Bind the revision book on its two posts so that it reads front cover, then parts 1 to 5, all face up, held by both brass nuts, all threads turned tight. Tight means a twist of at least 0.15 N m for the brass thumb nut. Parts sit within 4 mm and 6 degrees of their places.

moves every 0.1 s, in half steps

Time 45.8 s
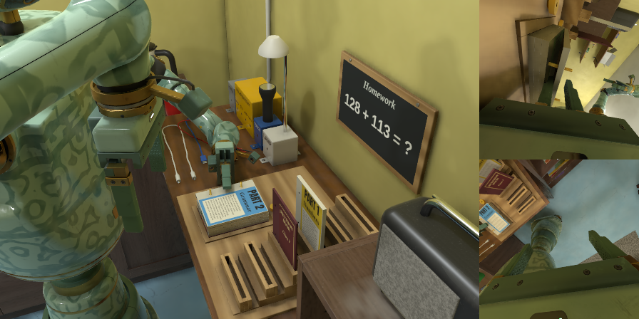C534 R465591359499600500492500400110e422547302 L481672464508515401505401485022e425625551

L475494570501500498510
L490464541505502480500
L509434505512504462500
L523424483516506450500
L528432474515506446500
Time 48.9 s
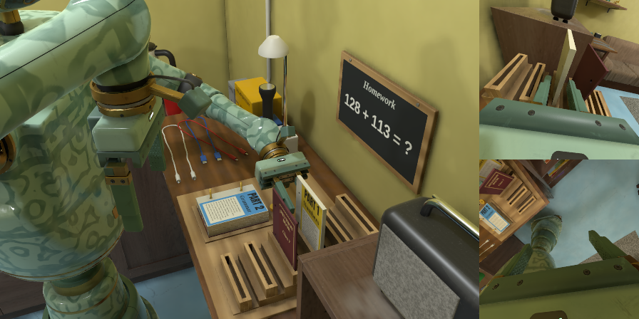C534 R465591359499600500492499400110e422547302 L523652422532526409406500467032e456630524

hold
hold
hold
L498486499
L498462499
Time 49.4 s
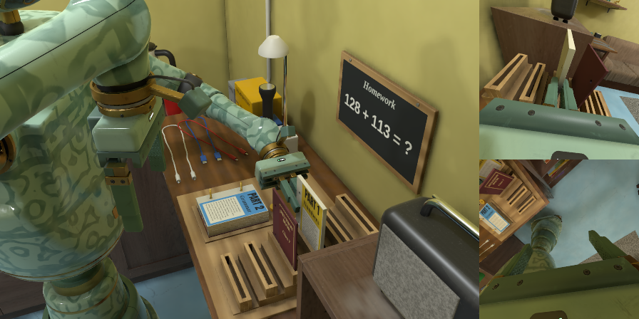C534 R465591359499600500492500400110e422547302 L523651422532526409406500466007e456630524

L497448501
L497450501
L498464499
L500482500
hold
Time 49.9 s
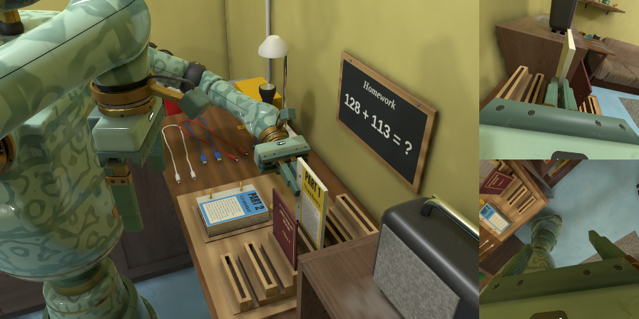C534 R465591359499600500492500400110e422547302 L523641422532526409406500467007e459624528

hold
L489498524498500499500
L479498552
L469498576496500499500
L462498588
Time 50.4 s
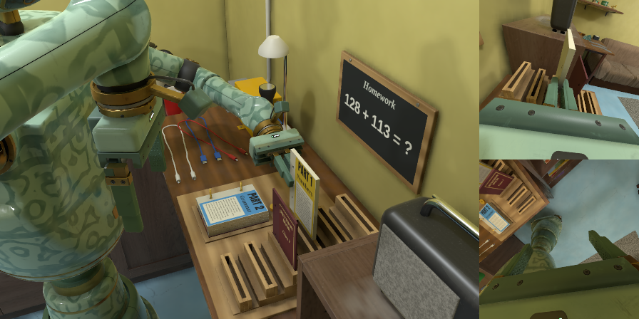C534 R465591359499600500492500400110e422547302 L520641432533525409406500466007e453624535

L460498596496500501500
L459500592494500506500
L456508565489502524500
L454516539483502543500
L456520523481502553500
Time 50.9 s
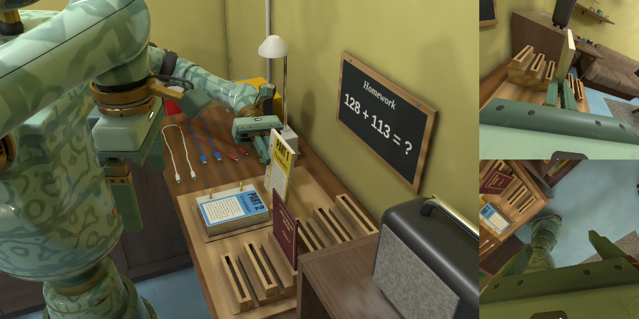C534 R464591359499600500492500400110e422547302 L509643452528523407407481467007e437621548

L459520515481502553500
L459518513481502553500
L457518512481500553500
L457516512483500553500
L459516515482502551500
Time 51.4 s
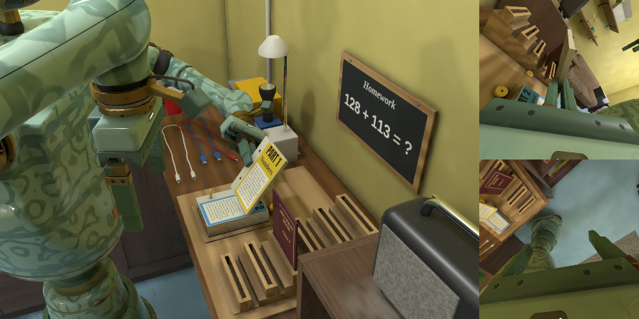C534 R464591359499600500492500400110e422547302 L498649457517519403430434474007e432621551

L460516518481502553500
L459516519481502553500
L459518519482500551500
L459520519482500551500
L465532515481500548500
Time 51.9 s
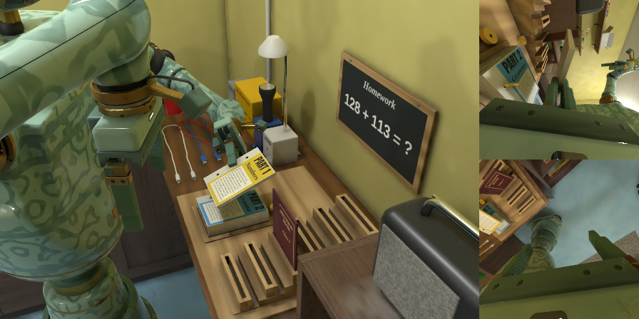C534 R464591359499600500492500400110e422547302 L486654462509510401471405488007e426620554

L473544510482500545500
L482550502487500536500
L489544500491500525500
L494528500495500513500
L498510499
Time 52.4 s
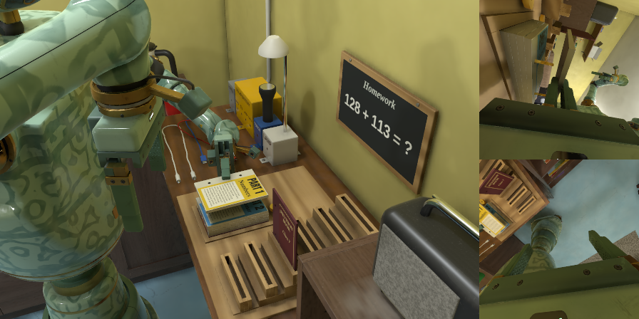C534 R465591359499600500492500400110e422547302 L482665463508501400500400499007e425626550

hold
hold
L500508500
L499518502
L499520502
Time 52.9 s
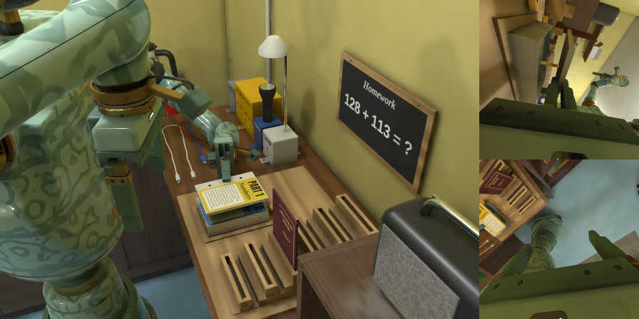C534 R464591359499600500492500400110e422547302 L482667464508502400500400498007e425627549

L498514499
L498506499
hold
L500500500
hold
hold
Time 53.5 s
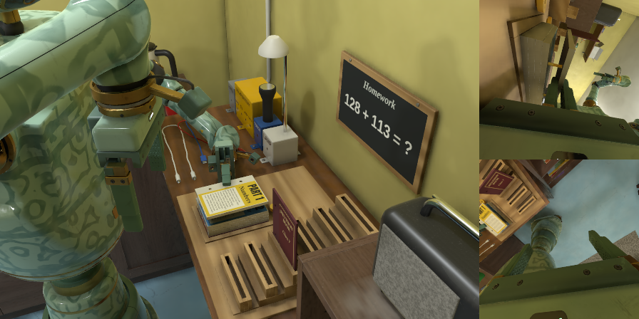C534 R464591359499600500492499400110e422547302 L482670464508502400500400498007e425628548

L500502500506500502500
L500506500511500504500
L500506500513500505500
L500506500511500504510
hold
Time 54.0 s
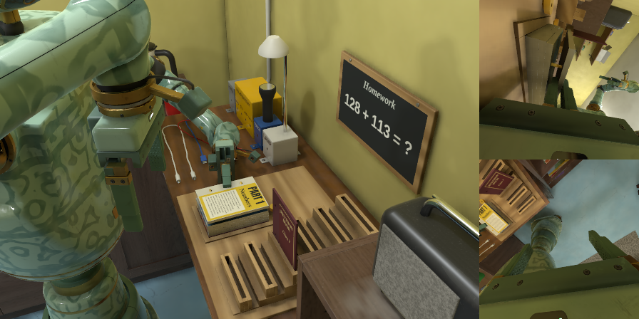C534 R464591359499600500492499400110e422547302 L482671463507511401503401489009e426626550

L498500499502500501500
hold
L497500503
L492500516
L486500533
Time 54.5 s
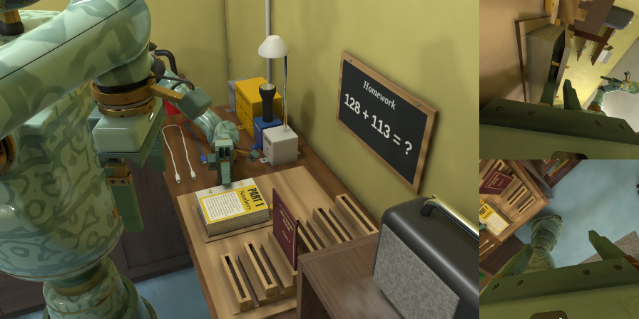C534 R465591359499600500492500400110e422547302 L482671464507512401503401489017e425625551

L483500547
L482494551501502498515
L491466531507502481500
L501438503514502460500
L512428483516504450500
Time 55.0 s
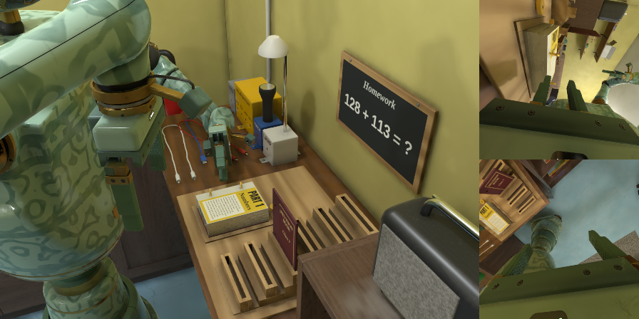C534 R465591359499600500492499400110e422547302 L479664473508516402489402484032e422616557

L518434474516504448500
L523448466515504446500
L529462455515504446500
L536478441515502446500
L541492432517502447500
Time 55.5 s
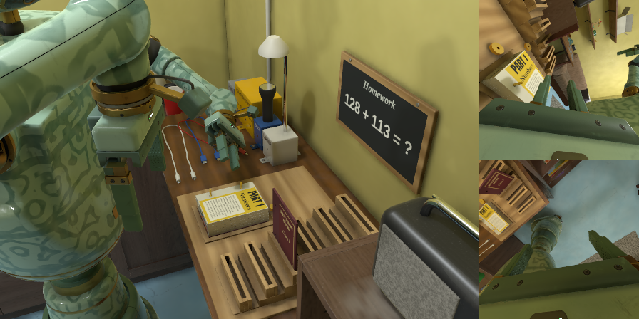C534 R464591359499600499492499400110e422547302 L486652462515523404442423472032e425615557

L546500425517502447500
L549504422517502447500e555536460
L550506420516502448500e558532455
L550508420517502447500e560530451
L547508421517502447500e559526449
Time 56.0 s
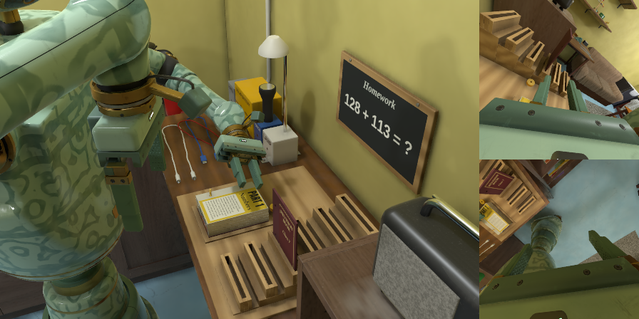C534 R464591359499600499492499400110e422547302 L499652440525526407412466467032e439624545

L546508425516502450500e559520449
L537506439512502460500
L525504458510502472500
L514504478506500483500
hold
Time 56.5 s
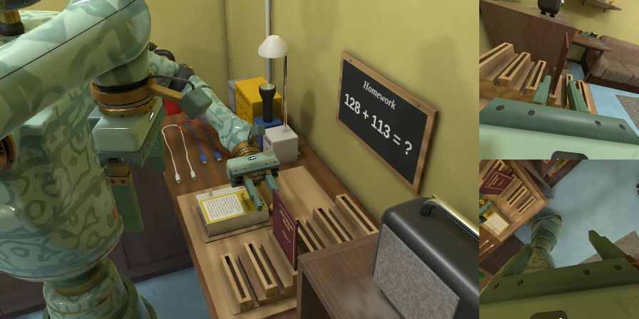C534 R465591359499600500492499400110e422547302 L507653426532525409406500467032e449628535

hold
hold
hold
L506506483
L514510467
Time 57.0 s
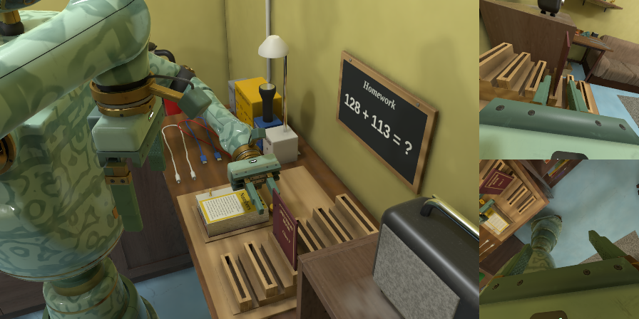C534 R464591359499600500492499400110e422547302 L508654424532525409406500467032e450628534

L516510461
L511510468502500501500
L507506481
hold
hold
hold
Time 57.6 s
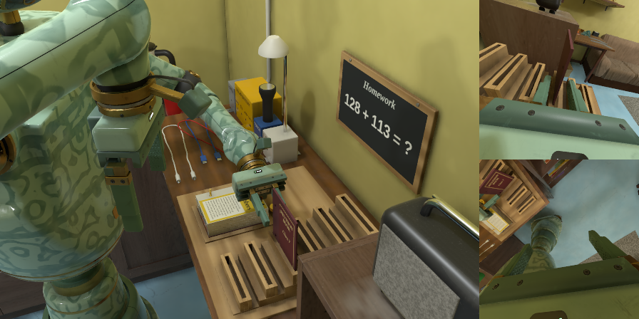C534 R464591359499600500492499400110e422547302 L510656418532526409406500467032e454630528

L500498500500500500468
hold
L500500500
hold
L500496500
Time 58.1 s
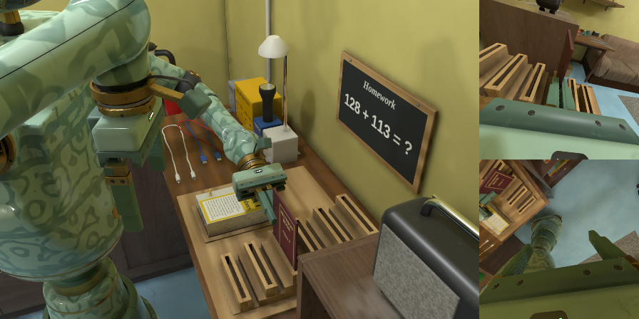C534 R464591359499600500492499400110e422547302 L510656417532526409406500467003e454630528

L500476500
L499454502
L497448501
L497456501
L500472500
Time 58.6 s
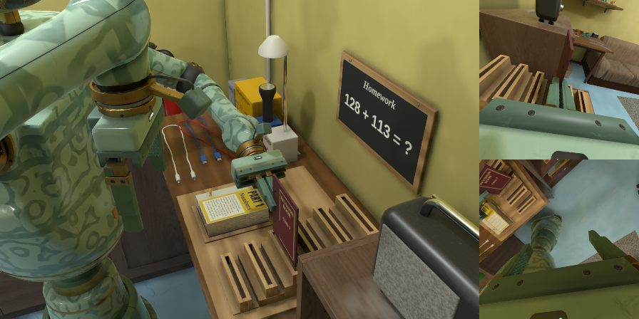C534 R464591359499600500492500400110e422547302 L510646418532526409406500467003e457625530

hold
hold
hold
L488500523
L477500551
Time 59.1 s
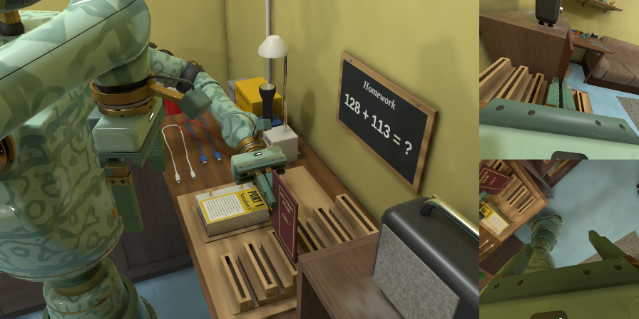C534 R465591359499600500492500400110e422547302 L510645419532526409406500467003e456624532

L469498576
L464496589
L460498594497500501500
L459500592495500507500
L463506569489500526500
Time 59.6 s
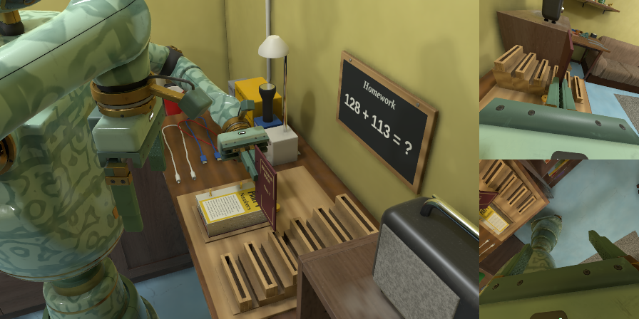C534 R465591359499600500492500400110e422547302 L501645443532526409406498466003e439619549

L467510546483502543500
L472512532480502550500
L474512525481500553500
L476512521481500553500
L476514521479500552500
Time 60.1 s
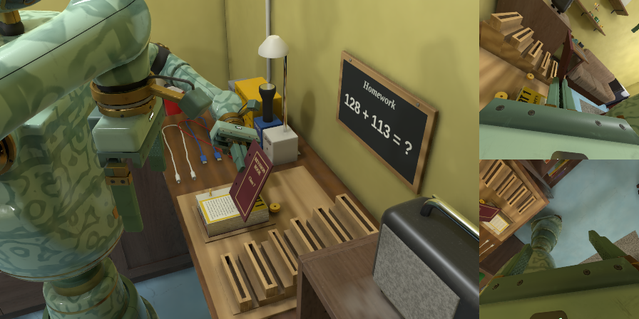C534 R464591359499600500492500400110e422547302 L493649453520523405418451470003e431619553

L476512521480500550500
L475512523481500553500
L475512523481500553500
L476510521481500553500
L476512521482500551500
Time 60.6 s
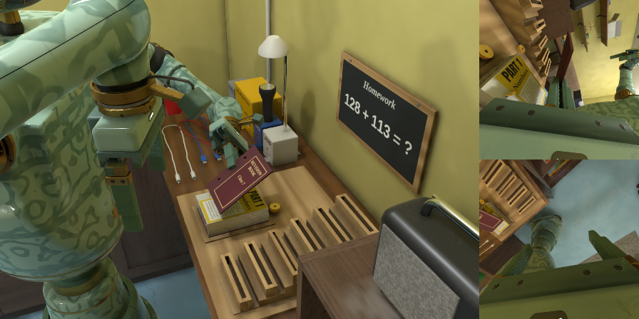C534 R464591359499600500492500400110e422547302 L487652459511514402453413482003e427618554

L477516522480500550500
L481528517481500548500
L485542512482500545500
L490548505487500536500
L496544501491500525500
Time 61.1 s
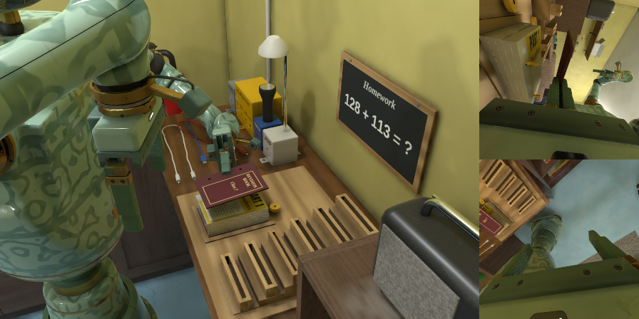C534 R465591359499600500492500400110e422547302 L482661463508503400494400496003e426623552

L498528499495500513500
hold
L498502499
hold
hold
hold
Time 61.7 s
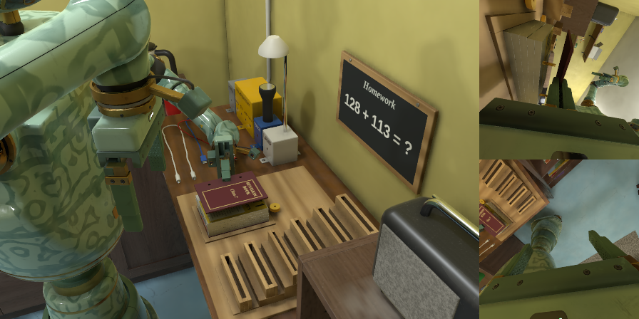C534 R464591359499600500492499400110e422547302 L482665463508502400500400498003e426625550

L499510502
L499520502
L499520502
L500514500
L500508500
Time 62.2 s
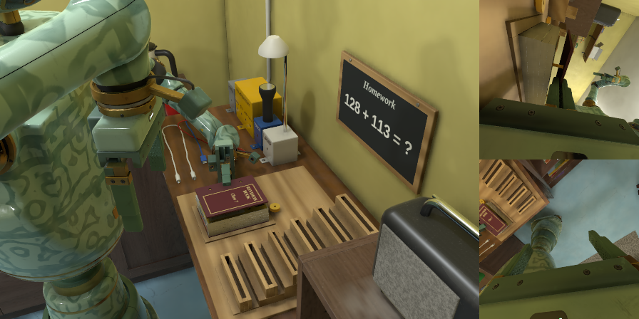C534 R465591359499600500492499400110e422547302 L482669464508502400500400498003e426628549

hold
hold
L498500499506500502500
L498500499511500504500
L501498498513500505500
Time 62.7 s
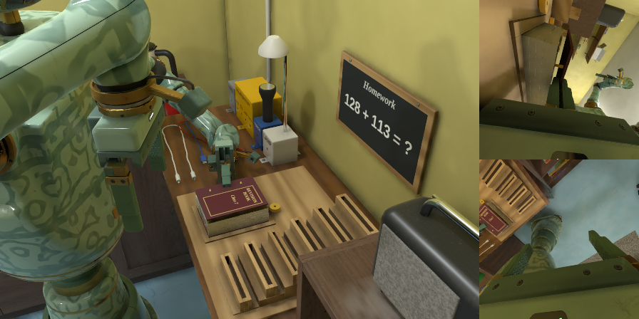C534 R465591359499600500492499400110e422547302 L482670464508506400501400494003e426626550

L500498500511500504510
L500498500508500503500
hold
hold
L497500503
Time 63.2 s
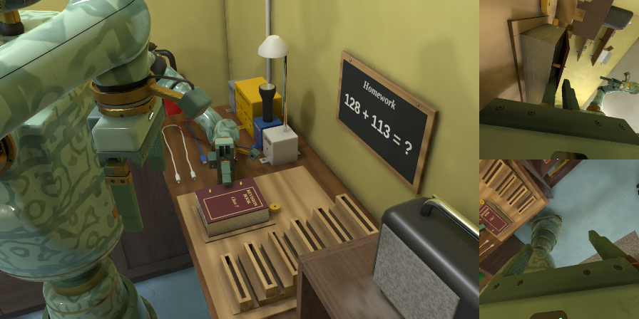C534 R464591359499600500492499400110e422547302 L482669463508512401503401488013e427624551

L492500516
L486500533
L483500547
L482496551503502499527
L489478532516514491500
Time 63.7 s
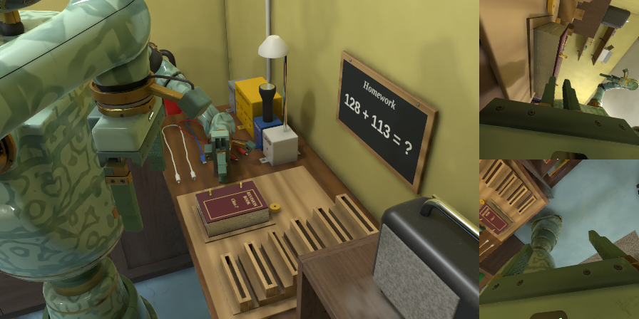C534 R464591359499600500492499400110e422547302 L478669474506514401502401486031e424619555

L496458511530526481500
L503452499538534475500
L506458494541536474500
L514470486543536475500
L521482476543534475500
